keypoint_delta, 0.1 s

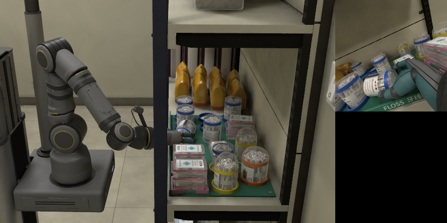R 47 599 1193, 42 34 84, 90 -1 -44, 52, tips 13 7 105, 18 72 106, 3 73 105. Base. Camera 631, 0 40 92, 100 0 0

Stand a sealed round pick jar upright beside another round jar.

R500500500515500493486500507t501512499i500492499m500494499 B500500500
